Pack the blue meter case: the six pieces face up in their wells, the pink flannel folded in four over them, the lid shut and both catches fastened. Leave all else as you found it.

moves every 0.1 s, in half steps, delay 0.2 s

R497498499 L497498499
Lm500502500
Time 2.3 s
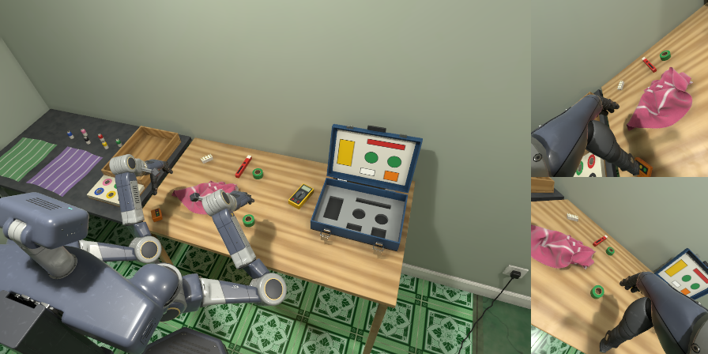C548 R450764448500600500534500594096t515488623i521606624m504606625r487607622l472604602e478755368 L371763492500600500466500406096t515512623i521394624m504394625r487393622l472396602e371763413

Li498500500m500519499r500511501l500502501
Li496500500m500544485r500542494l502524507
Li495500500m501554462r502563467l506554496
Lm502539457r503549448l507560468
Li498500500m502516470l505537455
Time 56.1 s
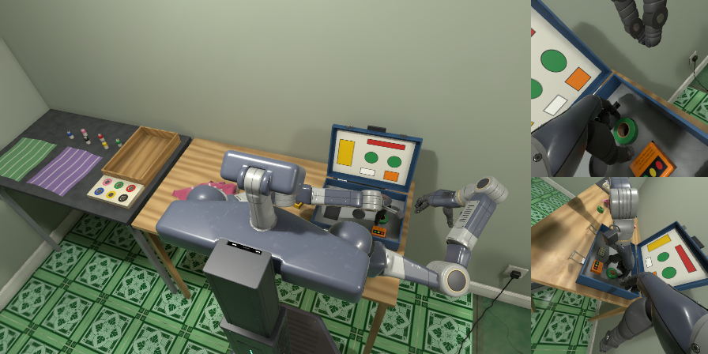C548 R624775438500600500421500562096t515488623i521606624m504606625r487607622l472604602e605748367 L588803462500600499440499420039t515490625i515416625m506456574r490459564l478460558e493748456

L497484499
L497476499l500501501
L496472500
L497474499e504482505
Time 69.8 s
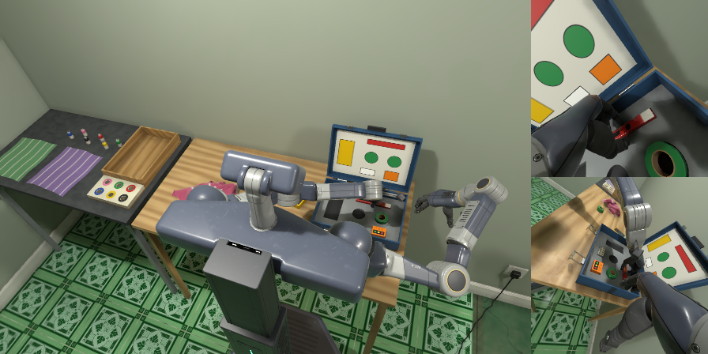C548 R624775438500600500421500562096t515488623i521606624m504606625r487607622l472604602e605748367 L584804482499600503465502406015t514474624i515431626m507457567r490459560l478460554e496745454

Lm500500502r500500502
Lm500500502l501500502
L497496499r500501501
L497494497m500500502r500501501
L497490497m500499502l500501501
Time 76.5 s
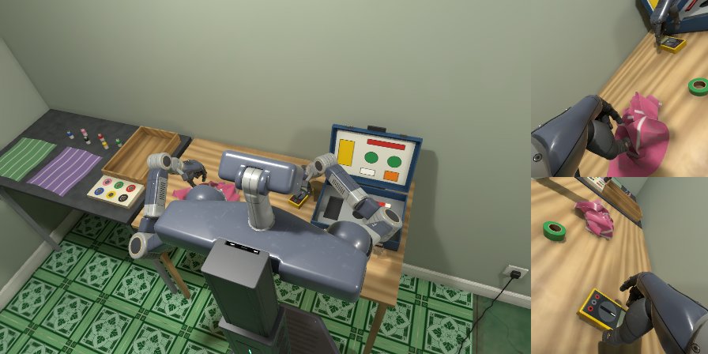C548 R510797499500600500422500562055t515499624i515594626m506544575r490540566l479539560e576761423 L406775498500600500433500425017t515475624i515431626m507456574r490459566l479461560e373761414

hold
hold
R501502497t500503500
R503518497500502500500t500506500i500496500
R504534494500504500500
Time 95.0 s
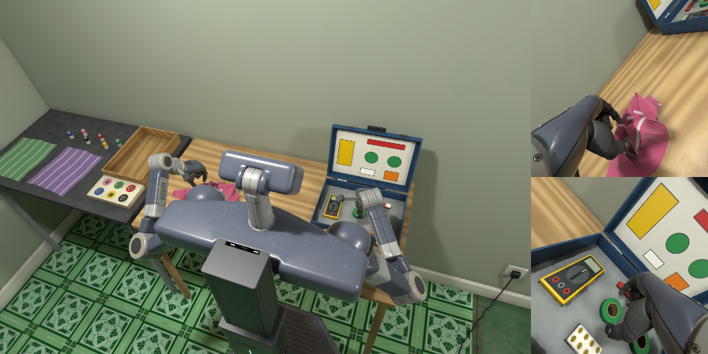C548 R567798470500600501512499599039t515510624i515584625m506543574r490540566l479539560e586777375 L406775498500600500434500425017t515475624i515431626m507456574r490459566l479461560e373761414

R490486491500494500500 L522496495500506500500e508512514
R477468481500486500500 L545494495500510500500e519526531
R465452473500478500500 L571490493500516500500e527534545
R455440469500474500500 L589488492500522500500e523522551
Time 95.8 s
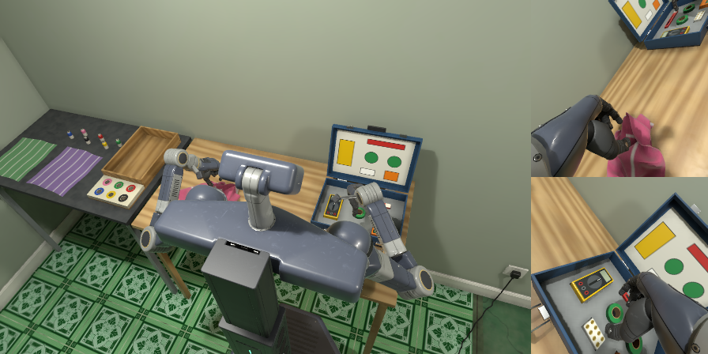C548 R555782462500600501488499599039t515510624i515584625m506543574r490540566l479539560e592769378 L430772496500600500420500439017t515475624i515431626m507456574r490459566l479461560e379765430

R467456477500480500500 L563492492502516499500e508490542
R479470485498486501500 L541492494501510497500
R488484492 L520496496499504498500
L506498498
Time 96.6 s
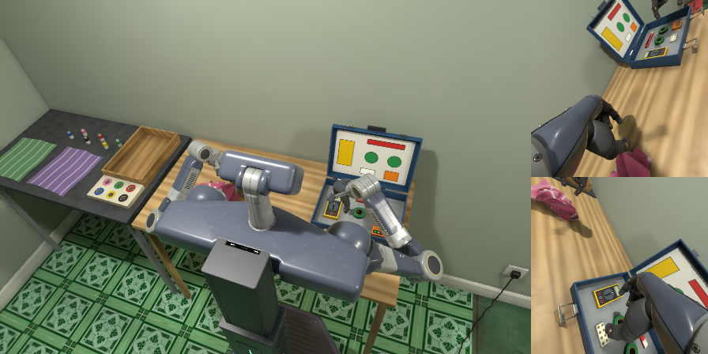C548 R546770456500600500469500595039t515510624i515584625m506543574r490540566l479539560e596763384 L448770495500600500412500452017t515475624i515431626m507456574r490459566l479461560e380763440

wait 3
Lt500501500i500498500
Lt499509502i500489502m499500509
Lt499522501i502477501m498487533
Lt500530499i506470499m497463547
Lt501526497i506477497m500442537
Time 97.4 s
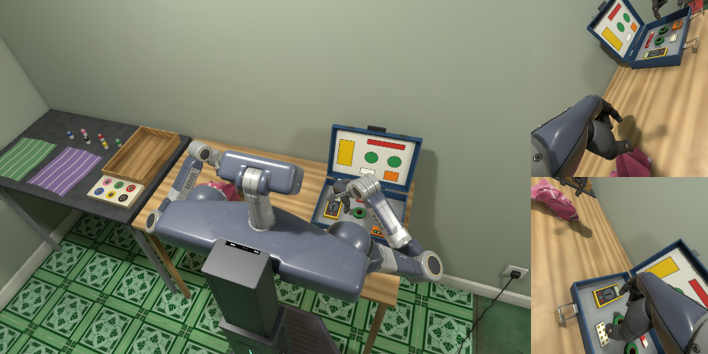C548 R546770456500600500469500595039t515510624i515584625m506543574r490540566l479539560e596763384 L448770495500600500412500452033t514485626i516419627m506456589r490459566l479461560e380763440

Lt501516497i506487497m502458517
Lm502476501
Lm501489499
hold
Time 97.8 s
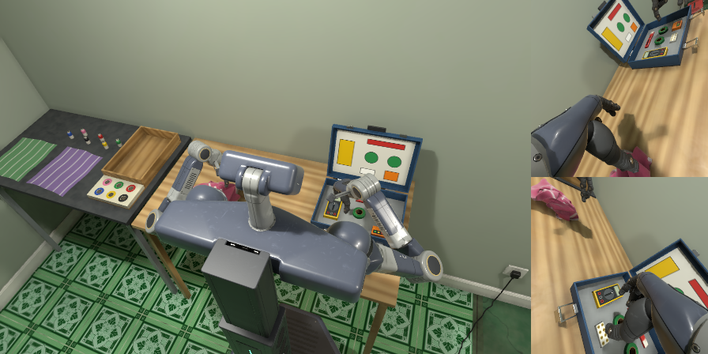C548 R546770456500600500469500595039t515510624i515584625m506543574r490540566l479539560e596763384 L448770495500600500412500452096t515511623i523399626m506401626r490459566l479461560e380763440

Ri501501500 Lt500501500
Rt500495501i502506501m499501509
Rt500488501i505514501m499512533
Rt500482500i505515500m499533546
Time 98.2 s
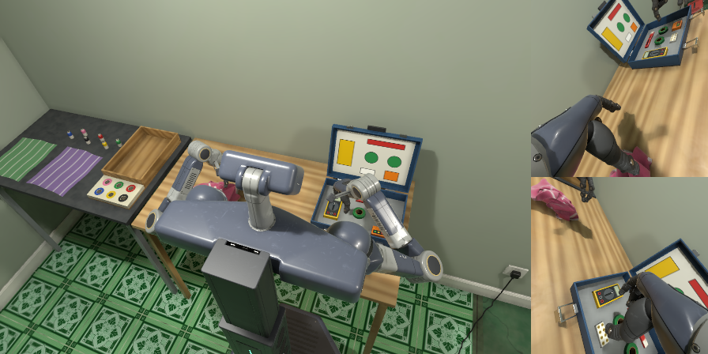C548 R546770456500600500469500595041t515508624i516586626m506543577r490540566l479539560e596763384 L448770495500600500412500452096t515513623i523399626m506394625r490459566l479461560e380763440

Rt500484498i506513498m501554537
Ri504508498m501548517
Rm501529503
Rm501512499
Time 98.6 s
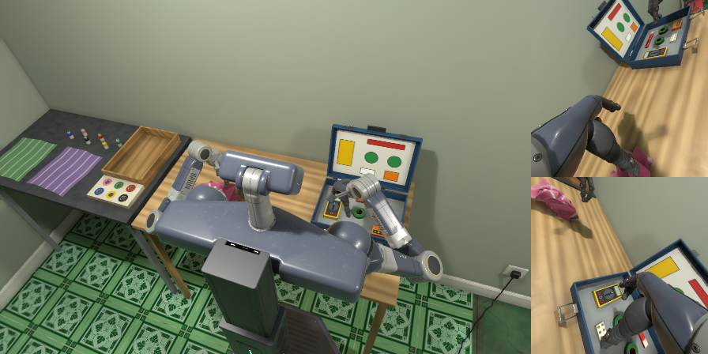C548 R546770456500600500469500595095t515489623i523604625m506594626r490540566l479539560e596763384 L448770495500600500412500452096t515512623i523399626m506394625r490459566l479461560e380763440

Rm500505499
B500502500
Rm500501500 B498509500
L497500499 B497519500
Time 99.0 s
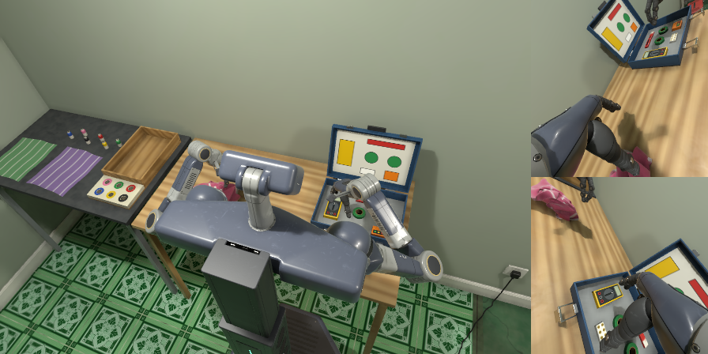C548 R546770456500600500469500595096t515488623i523606624m506606625r490540566l479539560e596763384 L448770495500600500412500452096t515512623i523399626m506394625r490459566l479461560e380763440

B495529500
B493538500
B492546501
B491553501
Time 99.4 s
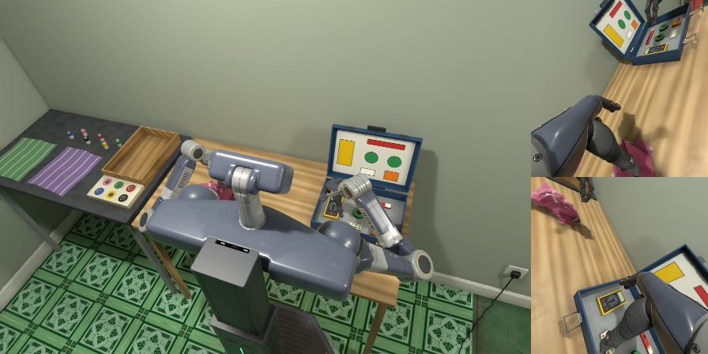C548 R534770458500600500469500595096t515488623i523606624m506607625r490540566l479539560e584763387 L436770497500600500412500452096t515512623i523399626m506394625r490459566l479461560e368763442

B489559500
B489562500
B489564500
B488565500
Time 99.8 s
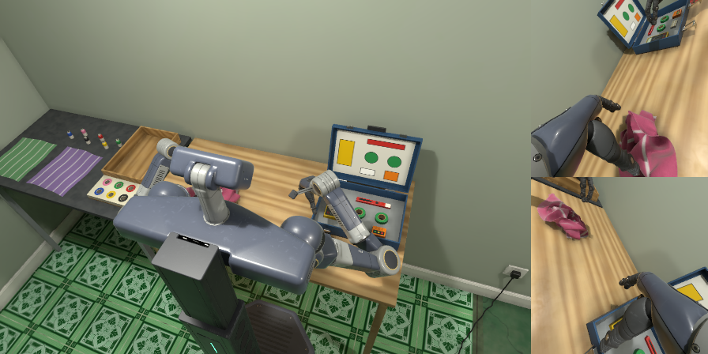C548 R509770464500600500469500595096t515488623i523606624m506607625r490540566l479539560e559763392 L411770502500600500412500452096t515512623i523399626m506394625r490459566l479461560e343763447

B488564500
B489561501
B490557501
B491551500
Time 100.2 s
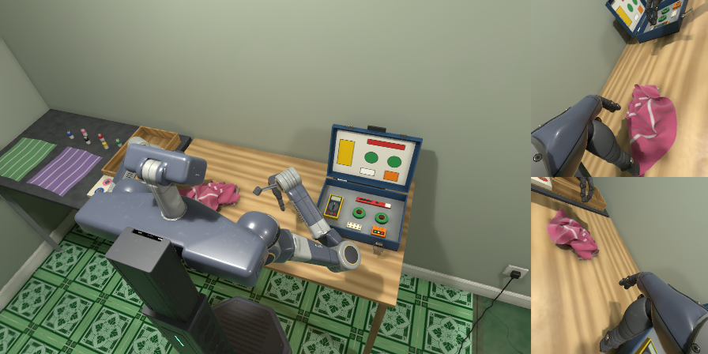C548 R480769470500600500468501595096t515488623i523606624m506607625r490540566l479539560e531763398 L382770508500600500412500452096t515512623i523399626m506394625r490459566l479461560e315763453

B493543500
B494535500
B496526500
B497516500
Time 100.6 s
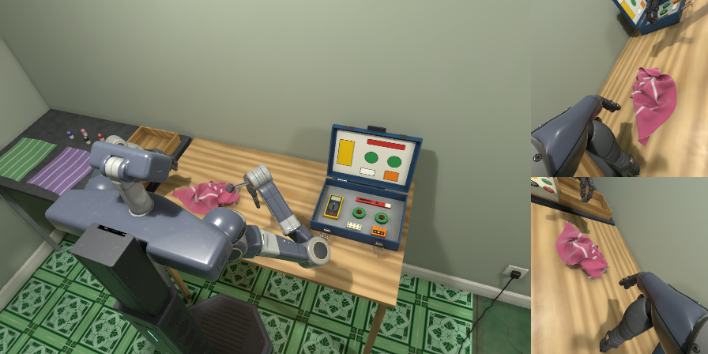C548 R460769474501600500468501595096t515488623i523606624m506607625r490540566l479539560e512763402 L362770512501600500412500452096t515512623i523399626m506394625r490459566l479461560e295763457

R503500497
hold
hold
hold
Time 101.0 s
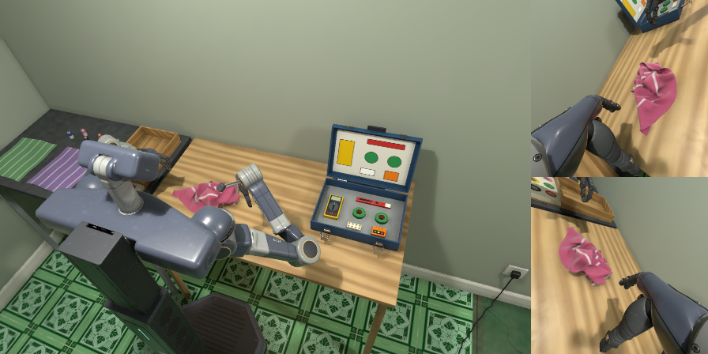C548 R456770474500600500468501595096t515488623i523606624m506607625r490540566l479539560e507763403 L359770513500600500412500452096t515512623i523399626m506394625r490459566l479461560e291763458

hold
hold
hold
hold
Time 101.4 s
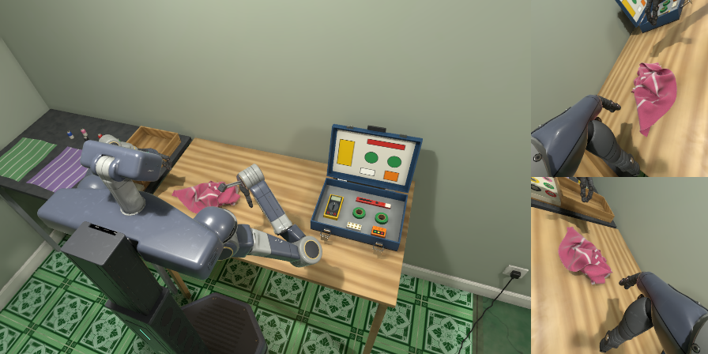C548 R456770475500600500468501595096t515488623i523606624m506607625r490540566l479539560e508763403 L359770513500600500412500452096t515512623i523399626m506394625r490459566l479461560e291763458

R500500500i500499500m500499500 L502500499t500499500i500498499m500501500
R490508517500496500500t500509501i500491501m500490500 L505512502504498494500t500491502i500506500m500509500
R477516539500492500500t500511501i500487501m500488500 L510528504508496488500t500488501i500509499m500512500
R464526562500490500500t500512500i501487500m500488500 L514542507510496483500t500485501m500512500
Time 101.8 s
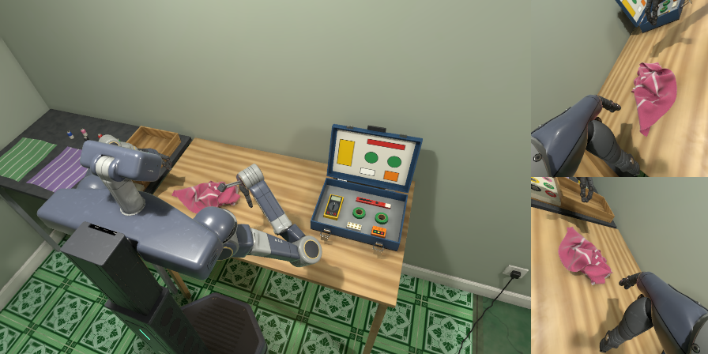C548 R456770476500600499467501595096t515490624i523602625m506603625r490540566l479539560e507763404 L359771513502600501413502451096t515509624i523401626m506397625r490459566l479461560e292765456

R455536581502486499500t500512500i501488500m500488500 L518552512513494480500t500489500i501508499m500512500
R448540592503484501500t500513500i500488500m500488500 L520558513514494477500t500489500i500512500m500512500
R447542594503484501500t500514500i500487500m500488500e473492573 L520560512514494477500t500488500i500513500m500512500
R450542589502484499500t500512500i500488500m500488500 L517558510515494479500t500489500i500512500m500512500e590568434
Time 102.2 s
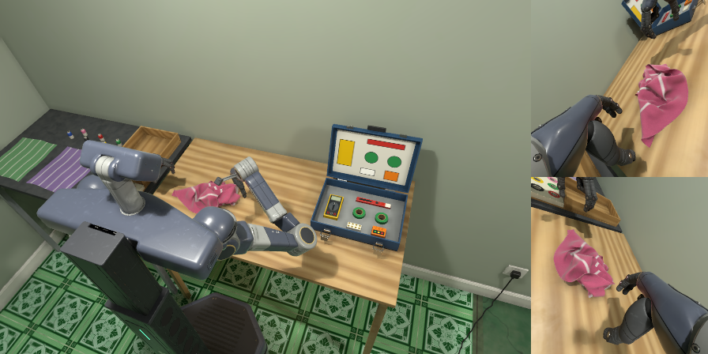C548 R446778493500600499458501591064t515507624i524585625m506586625r490540566l479539560e503763419 L364782517517598510416520449064t515493625i524414625m506413625r490459566l479461560e302779444

R457540580503486501500t500510500i500488500m500488500 L514552507512494482500t500490500i500505500m500510500e608562446
R473542550503492501500t500509500i500495500m500489500 L510542503t500498500i500505500m500505500e595544468
R487540522t500504500i500496500m500495500 L506532500t500498500m500503500e564524487
R496524506t500502500i500498500m500497500 L504516499500500500500i500501500
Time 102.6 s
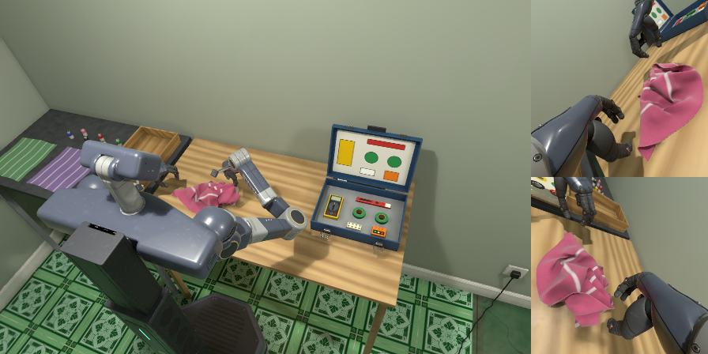C548 R437787510500600499449501586035t515521624i524570625m506571625r490540566l479539560e497761431 L367794519529594519422534448041t515481625i524425625m506426625r490459566l479461560e323792432

Rt500499500i500499500 Lt500492499i500502500m500504499r500500499l500500499
Rt500504499i500497499m500497499r500500499l500500499 Lt500497500i500501500m500501500r501500500
Rt500503500i500499500m500499500l500501500 Lt500493498i500504499m500503499r500500499l500500499
R499502498t500504500i500498500m500498500 L499502498t500502500i500499500m500499500r500500501l500500501
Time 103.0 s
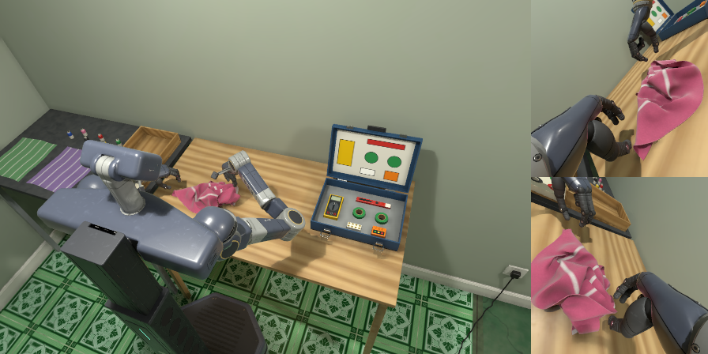C548 R437790511500600500449500586030t515523624i524568625m506568625r490540566l479539560e496763430 L368796519529594519422534448034t515477624i524428625m506429625r490459565l479461559e327793432

R501518497t501508498i499496499m500496499r500500498l501501498 L501518497i500499500l500500501e527508493
R501534497t500499500i500501500m500501500r500500501l501500500 L501536497e552514490
R501536497t500497501r500500501 L502538499e555512491
R501532497l500499501 L500532500e545508493
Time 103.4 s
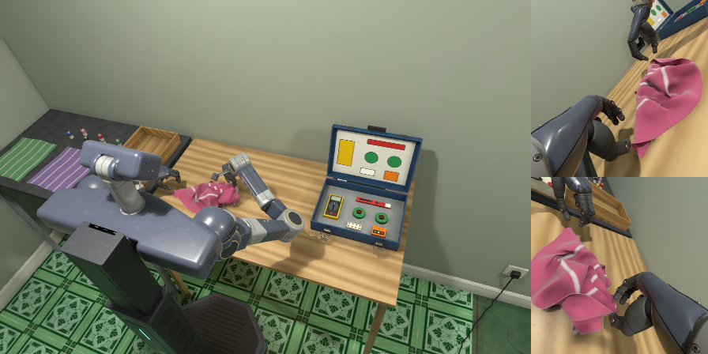C548 R437794511500600500449500586021t516529623i523565625m506565624r490540565l479540558e495765429 L368800519529594519422534448035t515478624i524428625m506428625r490459566l478461560e333795430

R501528497 L499528498
R499524498 L500526496
R499514498
L499504498
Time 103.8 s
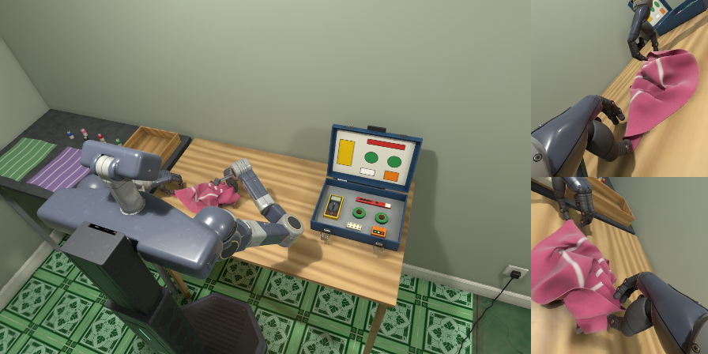C548 R437801511500600500449500586028t515525625i524568625m506568625r490540566l479539560e494768427 L368807519529594519422534448035t515478624i524428625m506428625r490459566l478461560e341796429

hold
Lt500502501
hold
Lt500503501
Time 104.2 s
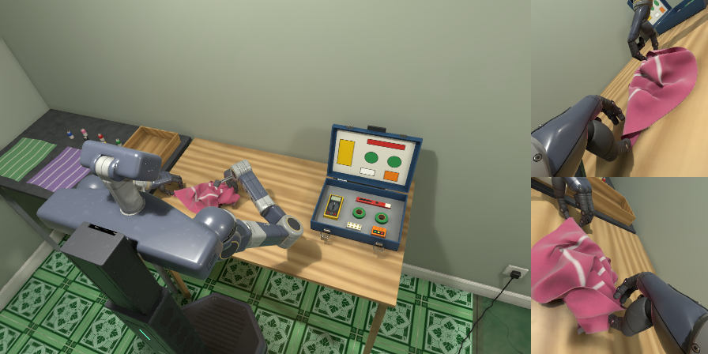C548 R437802511500600500449500586028t515525625i524568625m506568625r490540566l479539560e494768427 L368807519528594519422534448034t515477624i524428625m506428625r490459566l478461560e341796429

Rt500507500i500496500m500496500 Lt500497500i500504500m500504500
Lt500496500
Rt500506500i500495500m500496500 Li500504500m500504500
R499498498t500505500i500495500m500496500 Lt500497500i500504500m500504500
Rt500505500i500495500m500496500 Lt500497500m500504500
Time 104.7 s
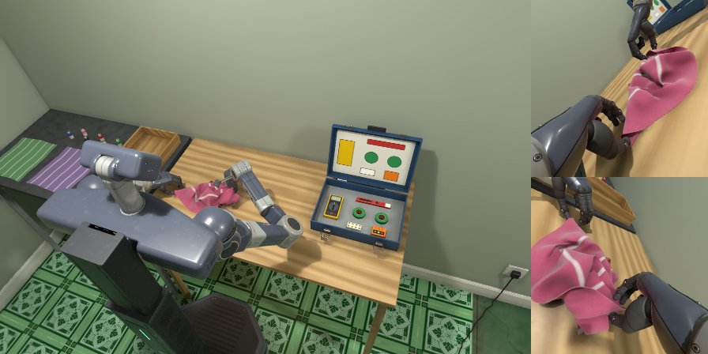C548 R437802511500600500449500586018t515531625i524564625m506564625r490540566l479539560e494768427 L368808519528594518422534448026t515473624i524432625m506432625r490459566l478461560e341796429

Rt500505500i500495500m500495500 Li500504500m500504500
Rt500505500i500495500m500495500 Lt500497500i500504500m500504500
Rt500505500i500495500m500495500 Lt500497500i500504500m500504500
Rt500505500i500495500m500495500 Lt500497500i500504500m500504500
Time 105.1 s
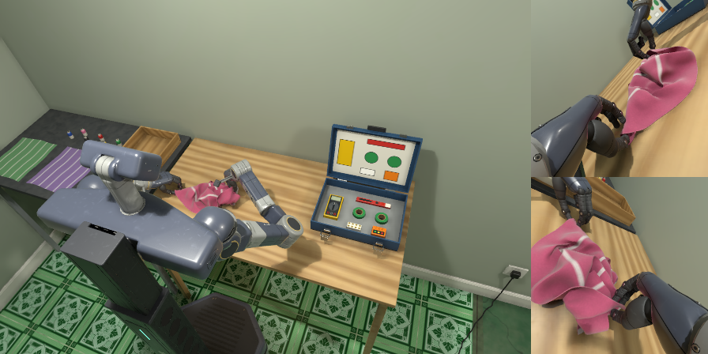C548 R437802511500600500449500586006t515537625i524558625m506558625r490540566l479539560e494768427 L368808519528594519422534448018t515470624i524437625m506437625r490459566l478461560e341796429

Rt499506500i500494500m500495500 Lt499497500i500504500m500504500
Rt499506500i500494500m500495500 Lt499497500i500504500m500504500
Rt500506499i499493499m500495500 Lt500496500i500504500m500504500
Rt500505499m500493499 Lt500496500i500504500m500504500
